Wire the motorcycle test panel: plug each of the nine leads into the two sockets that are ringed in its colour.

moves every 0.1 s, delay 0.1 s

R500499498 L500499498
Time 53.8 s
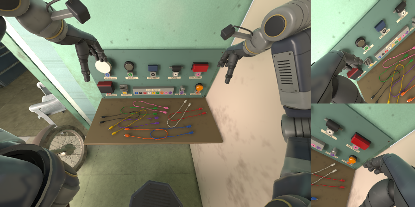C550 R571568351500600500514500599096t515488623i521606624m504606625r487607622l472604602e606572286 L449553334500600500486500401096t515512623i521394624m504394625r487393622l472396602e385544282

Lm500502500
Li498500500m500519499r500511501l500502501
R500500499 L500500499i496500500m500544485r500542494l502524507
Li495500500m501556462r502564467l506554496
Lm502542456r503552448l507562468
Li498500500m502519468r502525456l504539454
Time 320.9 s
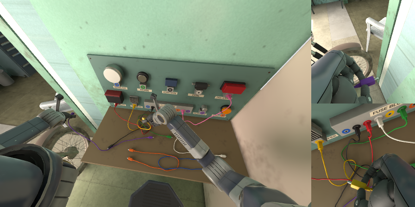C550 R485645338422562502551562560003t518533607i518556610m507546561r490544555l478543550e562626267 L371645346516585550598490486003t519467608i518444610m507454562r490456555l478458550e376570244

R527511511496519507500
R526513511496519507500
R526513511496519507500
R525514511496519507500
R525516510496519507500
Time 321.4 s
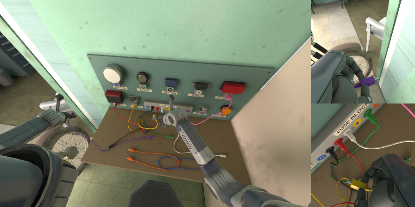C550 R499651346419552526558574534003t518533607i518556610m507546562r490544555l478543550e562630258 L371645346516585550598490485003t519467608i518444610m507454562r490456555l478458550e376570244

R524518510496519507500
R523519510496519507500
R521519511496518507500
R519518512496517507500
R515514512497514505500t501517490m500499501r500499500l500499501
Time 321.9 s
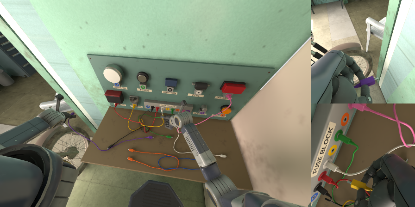C550 R512661353426544550555583508003t518533607i518556610m507546562r490544555l478543550e561631254 L371645346516585550598490485003t519467608i518444610m507454562r490456555l478458550e376570244

R511510512498510504500
R508506511499506502500
R505502508
hold
hold
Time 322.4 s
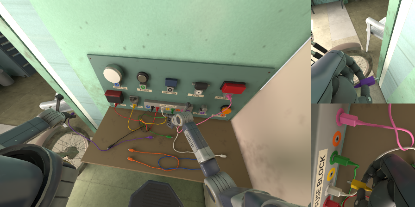C550 R517666360432542560550587496002t518533607i518556610m507545562r490543555l478542551e561631256 L371645346516585550598490486003t519467608i518444610m507454562r490456555l478458550e376570244

hold
R502500504
R503500511501501500500
R504500516502502500500
R504500516502502500500e504495514
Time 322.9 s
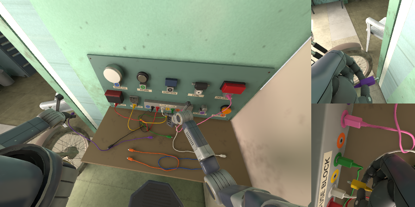C550 R518666363432542561550587496002t518533607i518556610m507545562r490543555l478542551e562630259 L371645346516585550598490485003t519467608i518444610m507454562r490456555l478458550e376570245

R504499514
R503499510499501500500
R502498506497502501500
R502498503496503501500t502520488i505480486
R502498503t502522486i505477483
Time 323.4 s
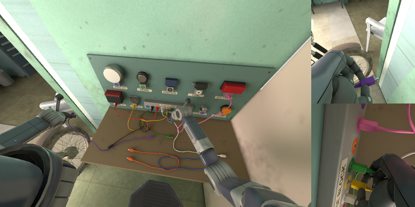C550 R519666369434542562550587494002t518533607i518556610m507545562r490543555l478542551e563627265 L371645346516585550598490485003t519467608i518444610m507454562r490456555l478458550e376570244

Rt503525483i506475480
Rt504527480i507473477
Rt505530477i508471473
Rt506531476i508470472
hold
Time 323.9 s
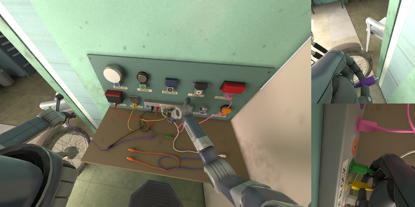C550 R519666370435543562549587491002t516534607i518557610m507545562r490543555l478542551e562627266 L371645346516585550598490485003t519467608i518444610m507454562r490456555l478458550e376570245

R501498501
R501498501500500500500
R501498502498501501500
R502498503495503501500
R502497505492504501500
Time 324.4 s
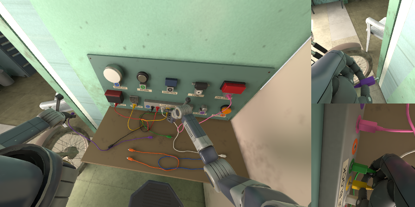C550 R519666370435544562549587489001t516535607i518558610m507545562r490543555l478542551e562626267 L371645346516585550598490485003t519467608i518444610m507454562r490456555l478458550e376570245

R503497507492505501500
R504498510494504501500 L501499500
R505499512
R505499510499501500500
R506499510t508527479i509467471
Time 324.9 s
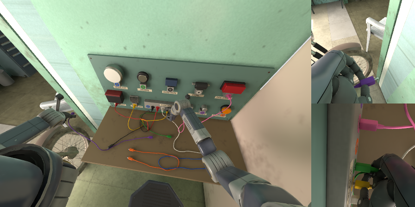C550 R519666373438550561546585477000t514537605i518559610m507545562r490543555l478542551e562622275 L371645346516585550598490486003t519467608i518444610m507454562r490456555l478458550e377570245

hold
hold
R505498505
R505498503
R505499503
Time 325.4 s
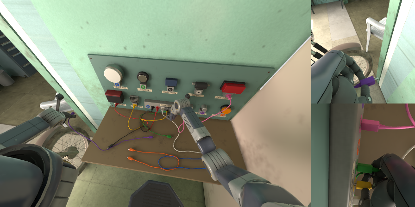C550 R520666374439551561546585476000t512537605i518558610m507545563r490543555l478542551e561622276 L371645346516585550598490485003t519467608i518444610m507454562r490456555l478458550e377570246

hold
hold
hold
hold
hold
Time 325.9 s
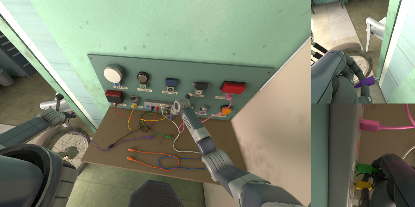C550 R520666373439551561546585476000t512537605i518558610m507545563r490543555l478542551e561622275 L371645346516585550598490485003t519467608i518444610m507454562r490456555l478458550e377570245

hold
R501500500500500500500
hold
R502500500
hold
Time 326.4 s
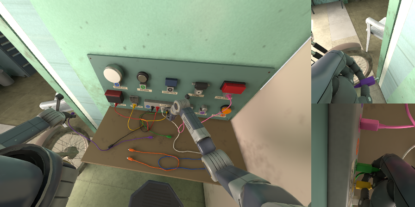C550 R519666373439551561546585476000t513537605i518558609m507545563r490543555l478542551e561622275 L371645346516585550598490485003t519467608i518444610m507454562r490456555l478458550e376570245

hold
R501499499
hold
hold
hold
R501499499
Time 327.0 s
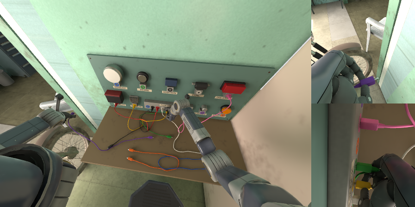C550 R519666372439551561546585476000t513537605i518558609m507545563r490543555l478542551e561622274 L371645346516585550598490485003t519467608i518444610m507454562r490456555l478458550e376570244

hold
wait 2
Rt508527480i508470475
Rt507521486i506475481m500499503r500499502l501500501
Rt505507497i502492493m500499506r500499504l501498505
Rt504495501i500505498m500499510r500498508l501497506
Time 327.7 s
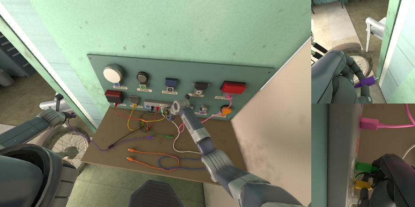C550 R519666372439551561546585476000t514536606i518558609m507544564r490542556l478541551e561622274 L371645346516585550598490485003t519467608i518444610m507454562r490456555l478458550e376570244

Rt504492502i499507498m499500510r500499505l501499505
Rt503492502i499508499m500498504l500500502 Lt501484491i504518487m500501501
Rt501495501m500500503r500500502l501500502
Rt500499500i500503500l500500502
Rt500501499r500500502
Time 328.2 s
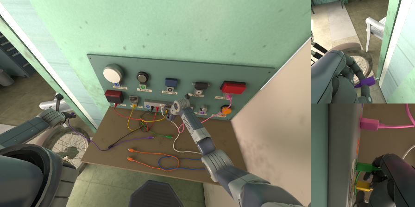C550 R519666372439551561546585476011t518528607i517566607m507543574r490541563l479539557e561622274 L371645346516585550598490486002t519467608i519444609m507455563r490456555l478458550e376570244

R503500500m499501501r500500502l500500502
R506500502501499500500i500499500
R505500498504497500500
R501500493506495500500i500498500m500501500r500499501
R499501489507494499500i500498500
